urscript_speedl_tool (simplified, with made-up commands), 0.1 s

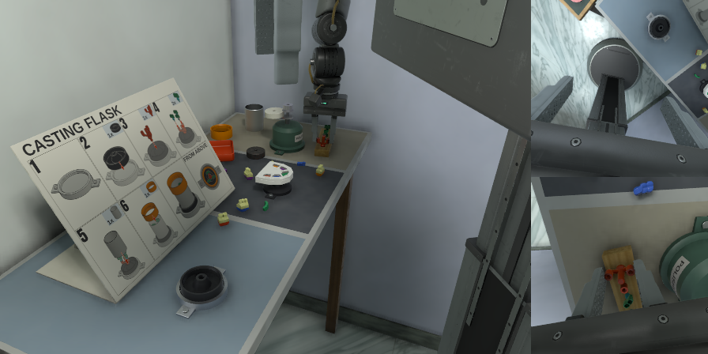R 157 467 1087, 0 100 0, -97 0 23, 36. L 8 96 431, 0 100 0, -16 0 99, 110. Base. Camera 519, 0 48 88, 100 1 0

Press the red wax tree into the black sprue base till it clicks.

right: speedl(in_tool([0.000, 0.000, 0.000, 0.00, 0.00, 0.00]), a=5)
right: rq_move(186)
left: speedl(in_tool([0.000, 0.000, 0.000, 0.00, 0.00, 0.00]), a=5)
left: rq_move(0)
set_base([0.000, 0.000, 0.00])
